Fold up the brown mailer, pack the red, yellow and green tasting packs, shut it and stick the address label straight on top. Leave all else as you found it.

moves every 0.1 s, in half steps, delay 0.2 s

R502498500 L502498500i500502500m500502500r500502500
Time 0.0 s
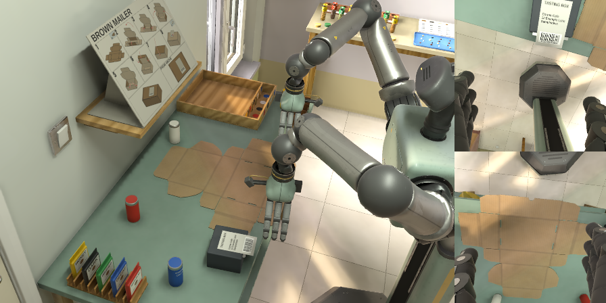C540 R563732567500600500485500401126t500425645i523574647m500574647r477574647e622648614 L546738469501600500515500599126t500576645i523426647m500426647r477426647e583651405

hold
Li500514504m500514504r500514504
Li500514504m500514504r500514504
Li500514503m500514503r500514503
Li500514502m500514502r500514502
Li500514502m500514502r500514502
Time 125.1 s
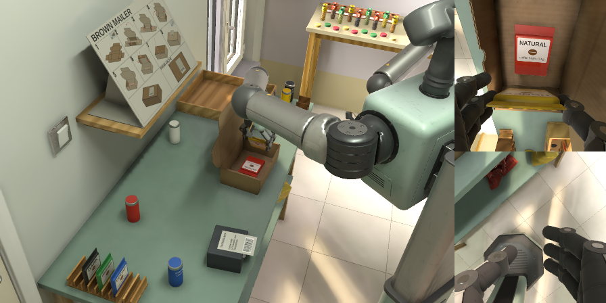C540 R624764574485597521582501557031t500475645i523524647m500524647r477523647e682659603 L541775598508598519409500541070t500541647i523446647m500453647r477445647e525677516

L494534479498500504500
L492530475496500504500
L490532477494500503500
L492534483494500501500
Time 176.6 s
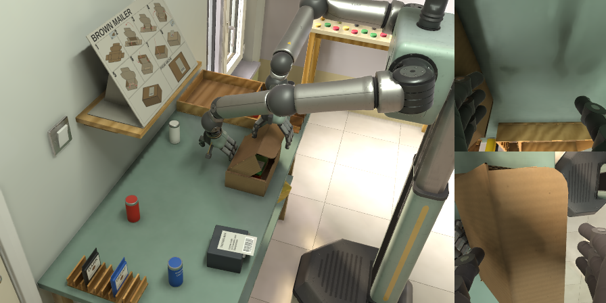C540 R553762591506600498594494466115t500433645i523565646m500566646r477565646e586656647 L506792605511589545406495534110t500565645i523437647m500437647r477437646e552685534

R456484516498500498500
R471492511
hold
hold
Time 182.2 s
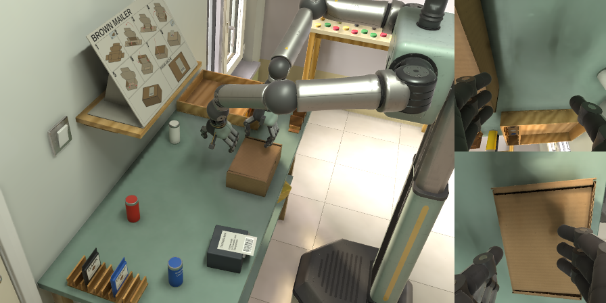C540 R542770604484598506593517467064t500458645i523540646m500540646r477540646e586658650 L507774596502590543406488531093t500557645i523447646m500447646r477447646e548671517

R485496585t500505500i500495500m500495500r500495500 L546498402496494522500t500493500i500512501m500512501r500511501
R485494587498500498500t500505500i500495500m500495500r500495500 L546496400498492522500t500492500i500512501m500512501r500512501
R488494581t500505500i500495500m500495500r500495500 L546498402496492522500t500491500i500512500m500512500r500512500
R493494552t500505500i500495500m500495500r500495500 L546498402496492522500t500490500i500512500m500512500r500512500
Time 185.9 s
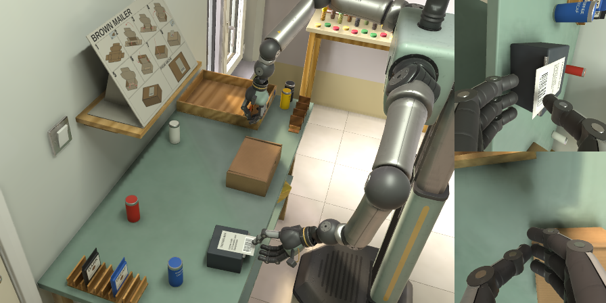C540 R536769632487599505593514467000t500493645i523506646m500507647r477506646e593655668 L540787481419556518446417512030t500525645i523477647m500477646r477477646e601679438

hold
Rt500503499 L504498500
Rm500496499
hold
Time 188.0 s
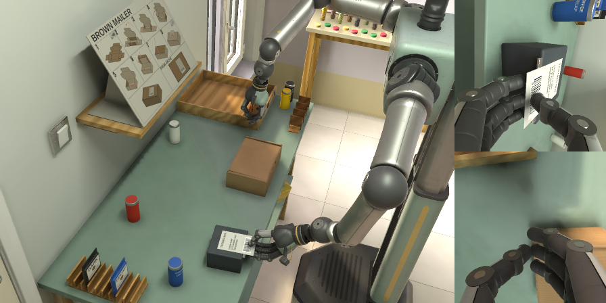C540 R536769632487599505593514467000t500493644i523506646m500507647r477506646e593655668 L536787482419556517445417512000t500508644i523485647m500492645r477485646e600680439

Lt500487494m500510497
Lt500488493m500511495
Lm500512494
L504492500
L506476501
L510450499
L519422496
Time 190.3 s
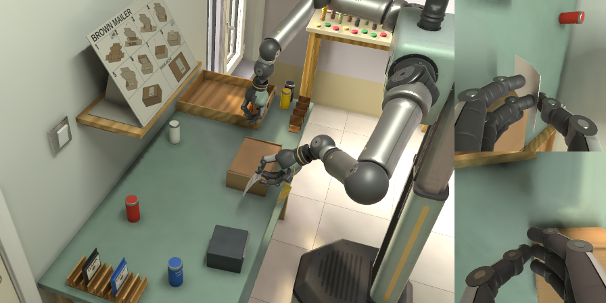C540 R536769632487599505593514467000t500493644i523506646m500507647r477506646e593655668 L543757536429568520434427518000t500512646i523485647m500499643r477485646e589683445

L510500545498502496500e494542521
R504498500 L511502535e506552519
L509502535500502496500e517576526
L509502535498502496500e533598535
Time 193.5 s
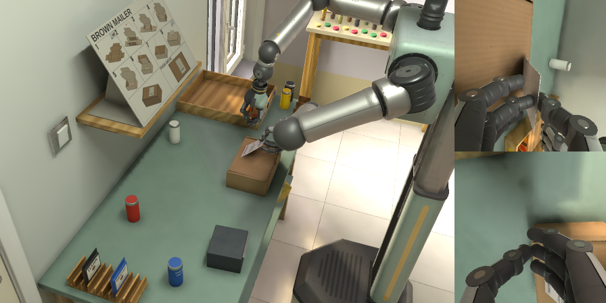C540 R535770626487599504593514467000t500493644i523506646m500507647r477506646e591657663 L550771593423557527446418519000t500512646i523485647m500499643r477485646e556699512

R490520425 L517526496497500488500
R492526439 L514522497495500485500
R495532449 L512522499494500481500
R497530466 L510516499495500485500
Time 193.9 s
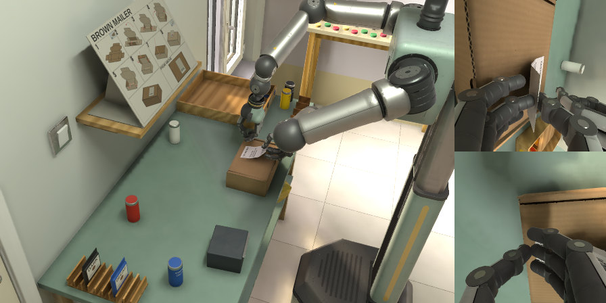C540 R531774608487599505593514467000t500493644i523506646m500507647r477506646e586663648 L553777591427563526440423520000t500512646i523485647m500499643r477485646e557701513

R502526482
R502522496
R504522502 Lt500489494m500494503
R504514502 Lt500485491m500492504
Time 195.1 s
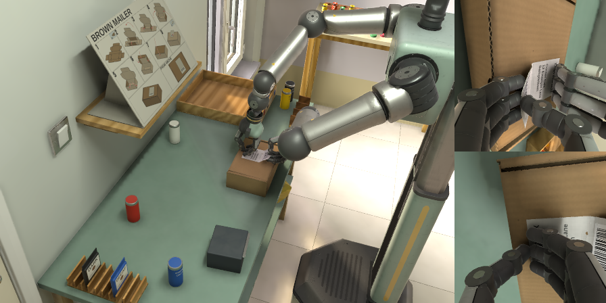C540 R530783599487599505593514467000t500492645i523505645m500506646r477505646e585671639 L555781591433571523433429523000t500498638i523485647m500485648r477485646e559705509

Rt500502499 Lt500511506
Lt500518508
Rm500501501 Lt500521508
Lt500509503m500504498
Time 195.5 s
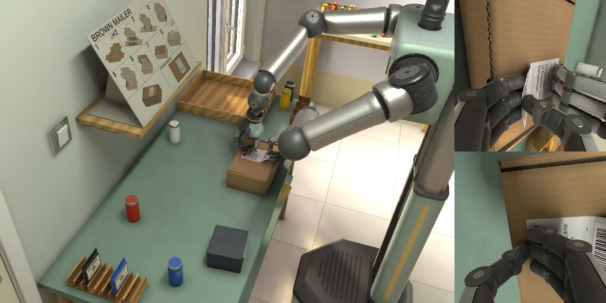C540 R530783599486599505593514467000t500492645i523505645m500506646r477505645e585671639 L555781591433571524433429522000t500500640i523485647m500487647r477485646e559705509

Rt500501499 Lt500493497m500497501
L504496498t500487495m500495502
Lt500489495i500499500m500495501r500499500
Rt500502499 L502498500t500495497i500498500m500496500r500498500
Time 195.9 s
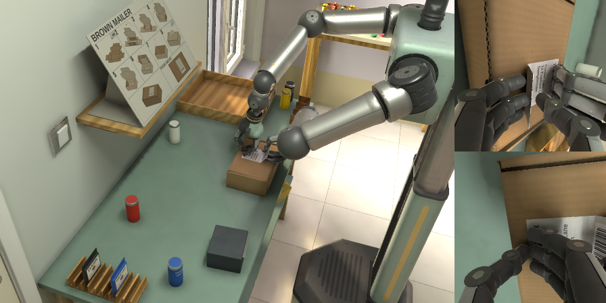C540 R530783599487599505593514467000t500491645i523505645m500506646r477505645e585671639 L554781591433571523433429522005t500514646i523485647m500492646r477485646e559704509

Lt500499499m500497500
Lt500503500i500495500m500495500r500495500
Lt500512502i500493500m500491500r500492500
Lt500515502i500493500m500490500
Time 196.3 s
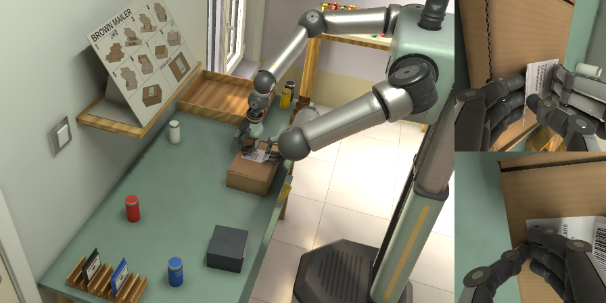C540 R530783599487599505593514467000t500491644i523505645m500505645r477505645e585671639 L555781590433571523433429522000t500504642i523484647m500487647r477484646e559705508

Rt500501499 Lt500513502i500496500m500492499r500496500
Lt500509501i500499500
Lt500505501i500502500
Li500503500r500498501
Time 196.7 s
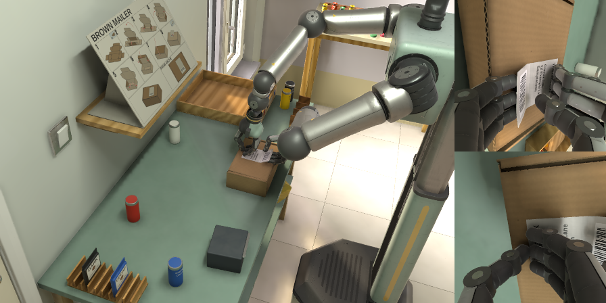C540 R530783599487599505593514467000t500491644i523505645m500505645r477505645e585671639 L554781591433570523433429522021t500517644i523477647m500478647r477478646e559705508

Lm500498500r500498501
Rt500502499
Lt500501500m500499500r500497500
L508500499
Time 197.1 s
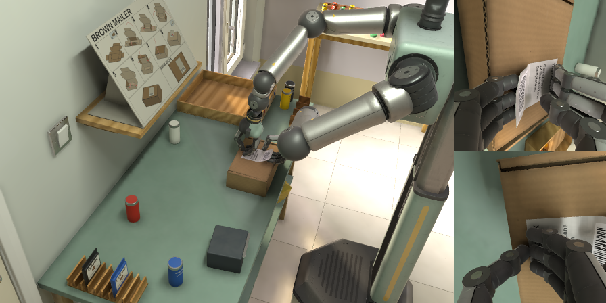C540 R530783599487599505593514467000t500491644i523505645m500505645r477505645e585671639 L554780591433570523433429522026t500521645i523479647m500477646r477477647e559705508

L519500492500500502500m500500501
L530498485500502504500
L536498478500502504500
L529494469501500506500m500501499
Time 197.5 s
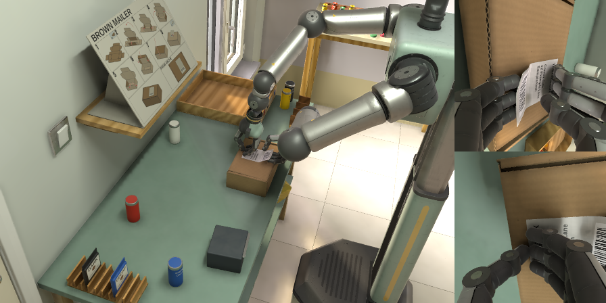C540 R531783599487599505593514467000t500491644i523505645m500506645r477505645e585671639 L555780590433570523433429522027t500522645i523480647m500478647r477478646e560705508

L511492455m500502499
R506508505 L490488443r500501500
R519506510 L475480433m500501500r500503500
R535506512e502490520 L465474432r500504500
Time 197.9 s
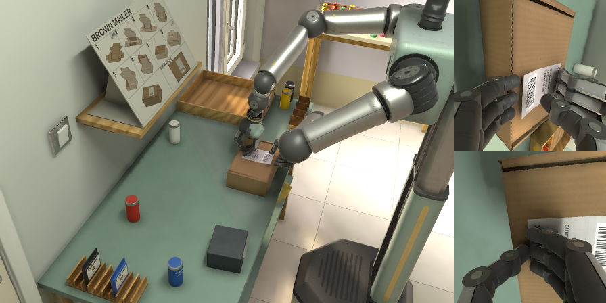C540 R531783599486599505593514467000t500491644i523504645m500506645r477505645e585671639 L561779583431568525436426522026t500522645i523480647m500479646r477475647e559703506

R546506505e500494516 L460470436498500498500
R549506495 L460468442496500496500r500502500e465360525
R545506492t500502499 L463472452496498496500e479374528
R535506493m500503501 L470480463496498496500e498418480
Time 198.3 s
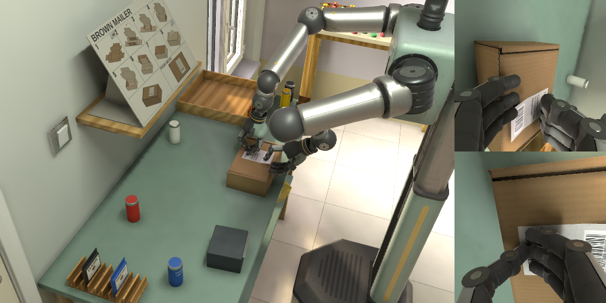C540 R535784600486599505593515467000t500490644i523504645m500504645r477504645e585669643 L553775568431568525436427522025t500522645i523480647m500479646r477478647e550681505

R529506493 L473482469498500496500e513460409
R529506491t500502499 L475482471500500496500e528494380
R533506489t500504499i500502501m500502502 L467476467498500496500e533496391
R544506486t500512495i500498500m500497500r500498500 L454466459499502494500e548488382
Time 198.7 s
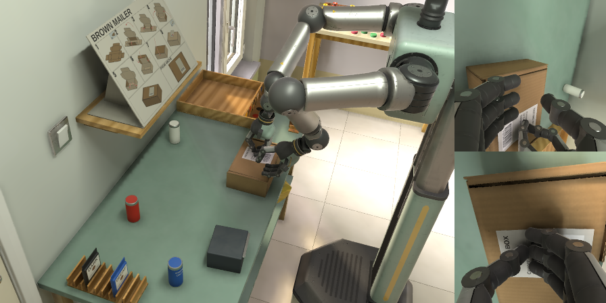C540 R542784599486599505593515467000t500490644i523503645m500504645r477504645e585668644 L546770560433571523433430523025t500522645i523480647m500480646r477479647e549662499

R548508485t500520490i500494497m500492497r500494497 L440458454499502492500e565490374
R540508478t500522489i500493497m500491497r500493497 L437456447497500492500e570504382
R521506472 L443460450497498494500e559506417
R496506476 L469480471498500496500e532504459
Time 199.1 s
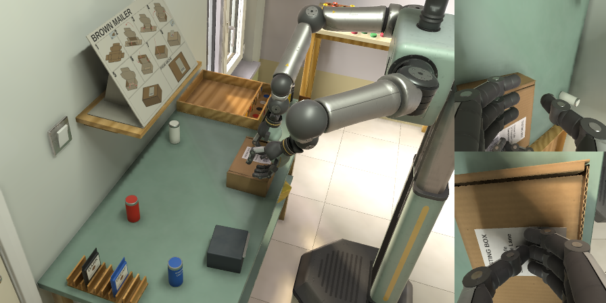C540 R549784595486599505593515467000t500492643i523501644m500504645r477501644e585669645 L536764551437574523430433524025t500522645i523480647m500480646r477479647e559661472

R473506487m500488496 L491494493e509502489
R457506504t500518490
R450506515
R446506521m500485495
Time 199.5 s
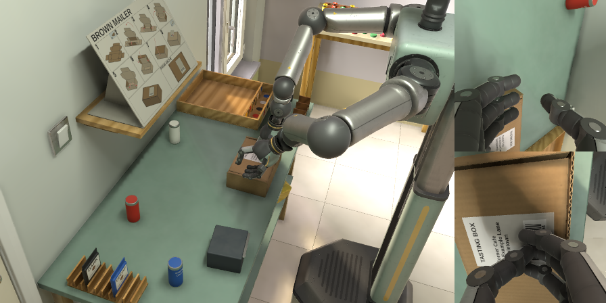C540 R549784591487599505593514467000t500496642i523496642m500508646r477496642e585669641 L528758544439576522428436525025t500522645i523480647m500480646r477479647e568661461

R447506523t500512493i500502501m500487496r500502501
R447506523t500506497i500505502m500491498r500505502
R451506525t500499500i500508504m500494500r500508504
R459506528t500497501i500508504m500496501r500508504
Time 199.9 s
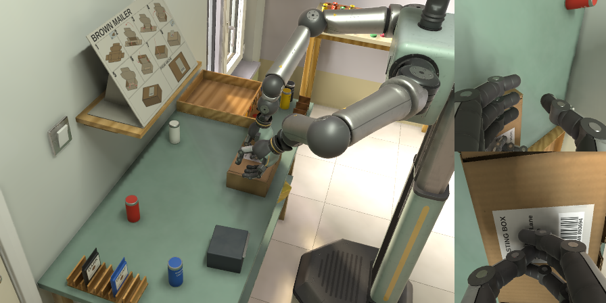C540 R538783593487599504594513467000t500497642i523496642m500509646r477496642e585670639 L528759544439576522428436525025t500522645i523480647m500480646r477479647e568661461

R471504533t500498500r500505502
R490498539i500503501
R510488543i500501500m500499500
R518466538
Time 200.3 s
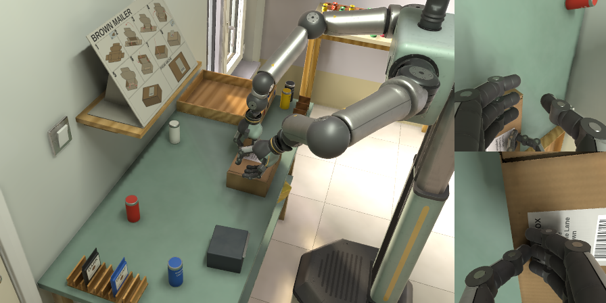C540 R529783598487599504594514467000t500493644i523504646m500507646r477505646e584671637 L528759544439576522428436525025t500522645i523480647m500480646r477479647e567661461

R525446535
R542444542500500502500t500502499m500498499e512450560 Le500500502
R555450554502500502500
R564456565502500504500 L502498500
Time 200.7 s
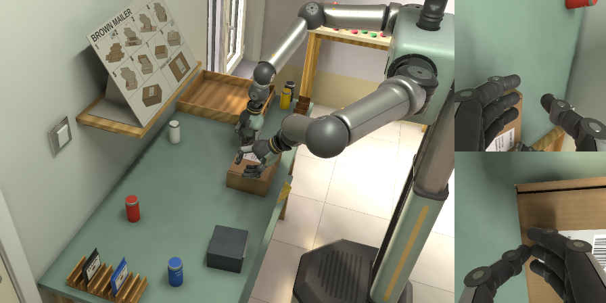C540 R531777607487599505593514467000t500492644i523505646m500507647r477505646e586664648 L528759544439577522428436525025t500522645i523480647m500480646r477479647e568661461

R569462569502500504500
R573462570502500504500
R574462568502500504500t500503499e545460575
R572462568
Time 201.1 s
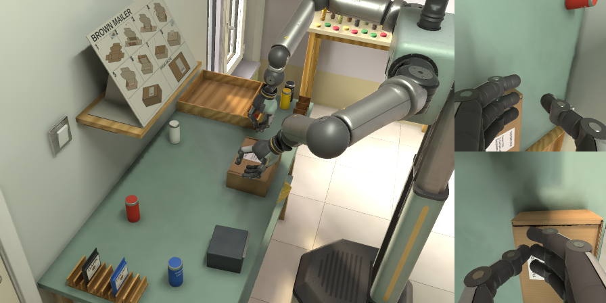C540 R544767619483598506593518468000t500492644i523505646m500507647r477505646e592654665 L528759544439576522428436525025t500522645i523480647m500480646r477479647e568661461

R560468558502500502500m500497499
R535480534
R513494509
hold
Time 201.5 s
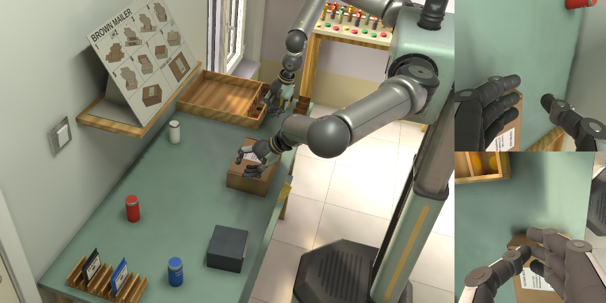C540 R559759633480598507592521468000t500493644i523505646m500507647r477505646e603646682 L528759544439576522428436525025t500522645i523480647m500480646r477479647e568661460

hold
hold
hold
R504498502 L506496501
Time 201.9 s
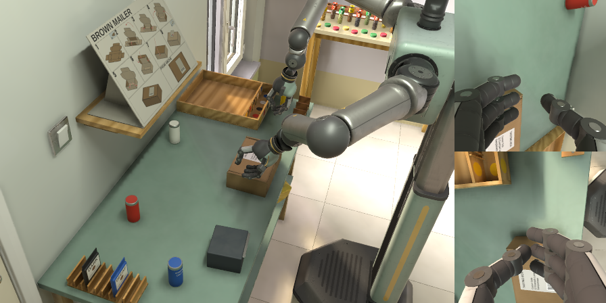C540 R560759634481598507592521468000t500493644i523505646m500507647r477505646e604646683 L528759544439576522428436525025t500522645i523480647m500480646r477479647e568661461

L506498501
hold
hold
hold
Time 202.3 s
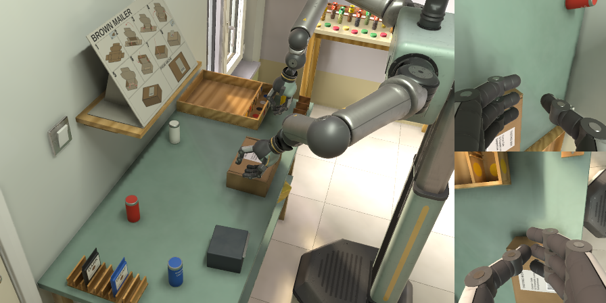C540 R561759635481598507592521468000t500493644i523505646m500507647r477505646e604646683 L528758544439576522428436525025t500522645i523480647m500480646r477479647e568661460

hold
hold
hold
hold
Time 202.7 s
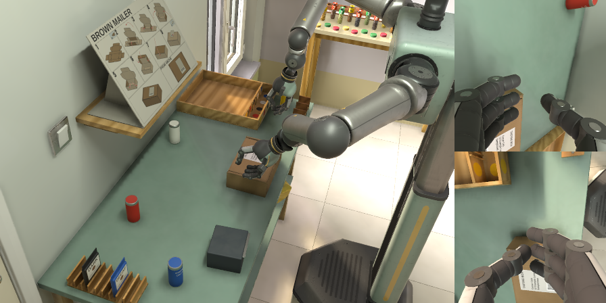C540 R561759635481598507592521468000t500493644i523505646m500507647r477505646e604646683 L528759544439576522428436525025t500522645i523480647m500480646r477479647e568661460

hold
hold
hold
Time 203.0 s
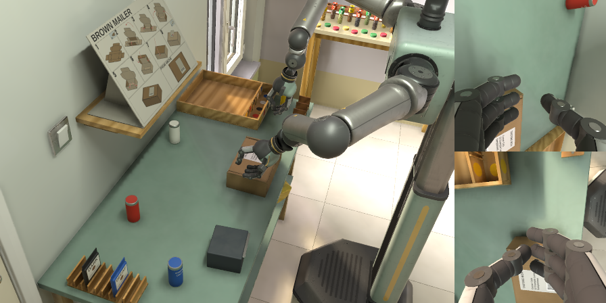C540 R561759635481598507592521468000t500493644i523505646m500507647r477505646e604646683 L528759544439576522428436525025t500522645i523480647m500480646r477479647e568661460

hold
hold
hold
hold
hold
Rm500496499
hold
hold
Rt500503499
hold
hold
hold
hold
hold
hold
Rm500497499
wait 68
Rt500502499
hold
hold
hold
hold
hold
hold
hold
hold
hold
hold
hold
hold
Rt500503499
hold
hold
hold
hold
hold
hold
hold
hold
hold
hold
hold
hold
hold
hold
hold
hold
hold
Rt500502499
hold
Rm500497499
hold
hold
hold
hold
hold
hold
hold
hold
hold
hold
hold
hold
Rt500503499
done
